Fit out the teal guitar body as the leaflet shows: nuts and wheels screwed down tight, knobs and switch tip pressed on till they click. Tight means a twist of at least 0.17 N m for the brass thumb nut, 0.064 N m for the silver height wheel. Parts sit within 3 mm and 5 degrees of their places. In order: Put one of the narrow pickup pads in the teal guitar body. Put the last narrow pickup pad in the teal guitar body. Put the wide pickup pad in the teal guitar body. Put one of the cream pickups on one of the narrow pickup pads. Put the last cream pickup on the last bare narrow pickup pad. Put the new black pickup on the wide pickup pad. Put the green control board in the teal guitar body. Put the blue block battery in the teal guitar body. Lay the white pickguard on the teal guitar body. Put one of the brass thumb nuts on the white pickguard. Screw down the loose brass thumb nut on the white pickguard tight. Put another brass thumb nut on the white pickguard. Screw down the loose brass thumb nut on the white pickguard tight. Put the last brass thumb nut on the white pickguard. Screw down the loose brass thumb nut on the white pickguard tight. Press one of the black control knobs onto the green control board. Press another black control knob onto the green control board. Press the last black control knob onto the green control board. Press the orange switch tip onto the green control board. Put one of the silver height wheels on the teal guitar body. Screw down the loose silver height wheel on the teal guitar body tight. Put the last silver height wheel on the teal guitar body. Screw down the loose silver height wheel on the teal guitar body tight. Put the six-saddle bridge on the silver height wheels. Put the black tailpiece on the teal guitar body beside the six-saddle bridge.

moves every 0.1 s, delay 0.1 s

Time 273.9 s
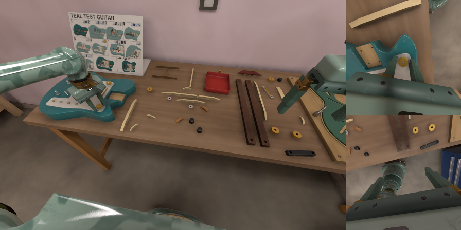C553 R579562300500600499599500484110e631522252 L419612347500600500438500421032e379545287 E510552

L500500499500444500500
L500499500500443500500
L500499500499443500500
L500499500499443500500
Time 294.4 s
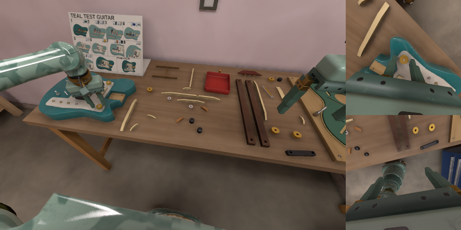C553 R579562300500600499599500484110e631522252 L421607347500600500405500469034e379545287 E510552

L549483490
L555492489
L556498488
L556499488
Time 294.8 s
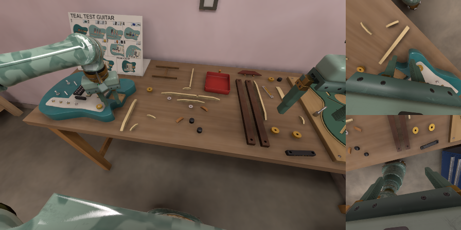C553 R579562300500600499599500484110e630522252 L441601343500600500405500470034e385543294 E510552

L557499488e532497526
L557500488
L556499488
L557499488
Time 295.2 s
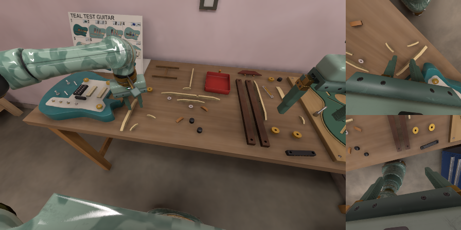C553 R579562300500600499599500484110e630522252 L463601338500600500405500469034e398542305 E510552

L557499488501500500500
L556500488
L556500488
L556499488
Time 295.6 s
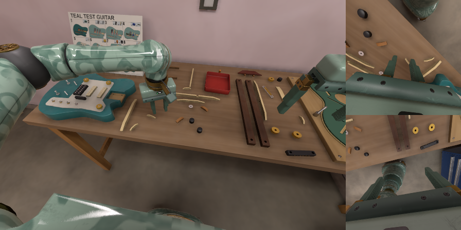C553 R579562300500600499599500484110e630522252 L490601333499600500405500470034e418542314 E510552

L557499488
L556500488
L555504488
L553510489
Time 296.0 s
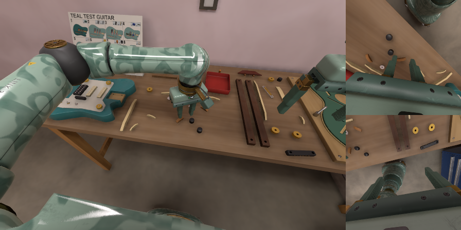C553 R579562300500600499599500484110e630522252 L515601328499600500405499469034e440541318 E510552

L540516492
L520520496
L506518499
hold
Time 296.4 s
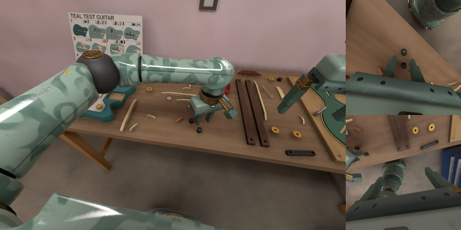C553 R579562300500600499599500484110e630522252 L529607325499600500405499469034e457545316 E510552

L499502500
hold
hold
L499513499
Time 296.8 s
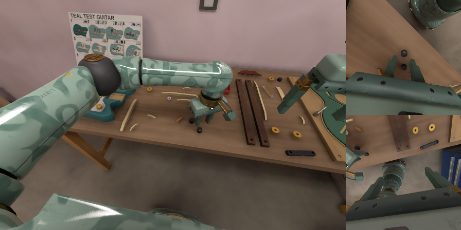C553 R579562300500600499599500484110e630522252 L529610325500600500405500470034e457547315 E510552

L499527499
L499531499
L499526499
L499515499
